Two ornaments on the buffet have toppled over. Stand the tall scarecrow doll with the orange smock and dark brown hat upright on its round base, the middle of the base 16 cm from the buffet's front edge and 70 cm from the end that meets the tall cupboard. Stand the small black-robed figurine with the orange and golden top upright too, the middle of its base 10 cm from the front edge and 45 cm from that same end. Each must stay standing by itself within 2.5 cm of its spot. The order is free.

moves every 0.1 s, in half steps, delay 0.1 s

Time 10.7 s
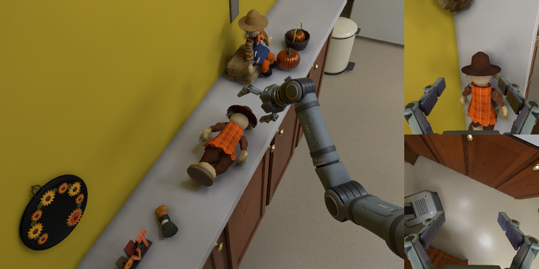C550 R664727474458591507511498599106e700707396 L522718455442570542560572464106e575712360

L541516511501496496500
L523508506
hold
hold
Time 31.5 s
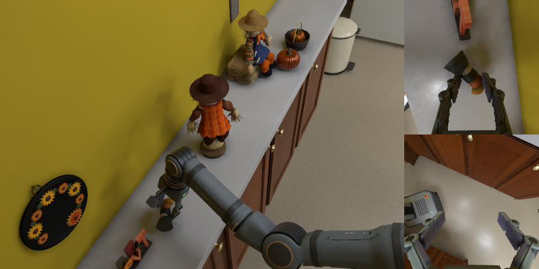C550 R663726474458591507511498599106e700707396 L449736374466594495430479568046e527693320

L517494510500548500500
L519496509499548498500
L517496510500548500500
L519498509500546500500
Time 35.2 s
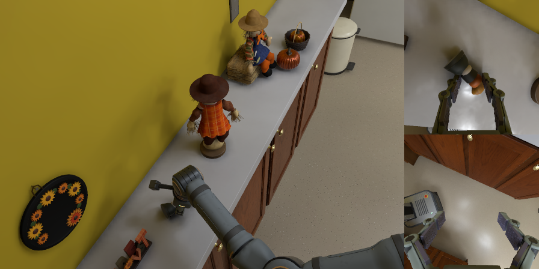C550 R663726474458591507511497599106e700707396 L458742381477594525518479596049e524690305

L503496497500500500540
L503496497500500500532
hold
hold
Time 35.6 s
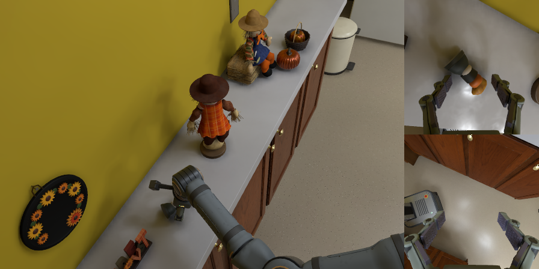C550 R664726474458591507511497599106e700707396 L458742381477594525518479596097e524690305

L505490496499498502500
L510470493496490507500
L518452491493482510500
L523450492490474515500
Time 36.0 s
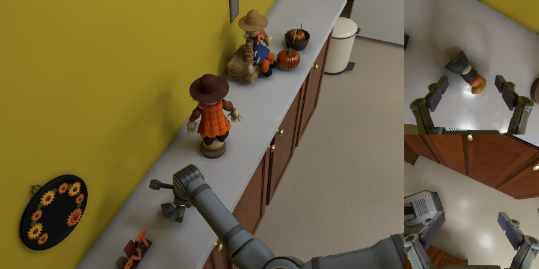C550 R663727474458591507511498599106e700707396 L459739381475594523515480597097e524688303

L524460497488468518500
L519472503487466520500
L517480508485464521500
L513486511486462523500
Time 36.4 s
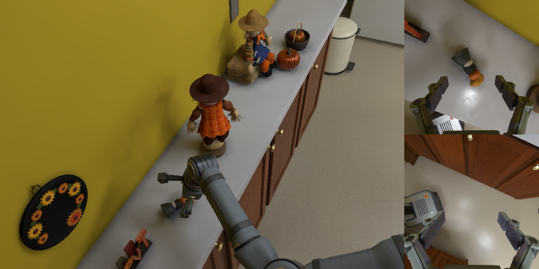C550 R664726474458591507511497599106e700707396 L462733381462592511499488599097e525691306

L514492513486462523497
L514496515486462523497
L514498515486464523500
L513500515486464523485
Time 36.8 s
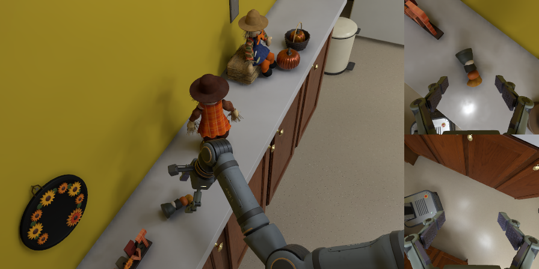C550 R663726474458591507511497599106e700707396 L464732383450586493478495597095e531701319

L511504516483464521469
L509506516483464521500
L509508516485466521473
L508506514486472518500
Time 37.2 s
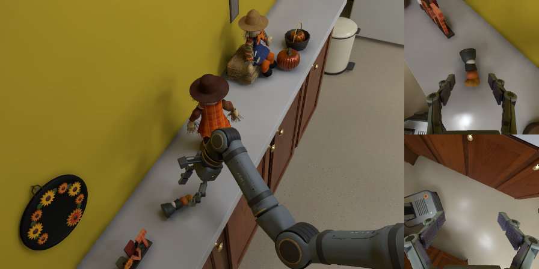C550 R664726474458591507511497599106e700707396 L465733386443578474458499591058e539706334

L507504510490478515500
hold
hold
hold
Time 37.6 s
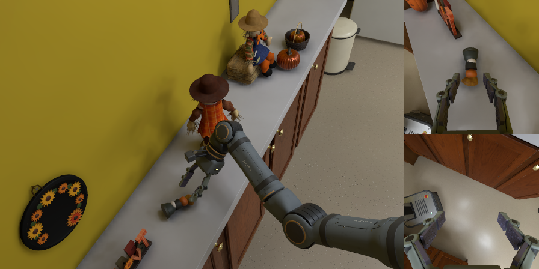C550 R664727474458591507511497599106e700707396 L466734388441572463447500585052e543705341

hold
hold
hold
L499498498
hold
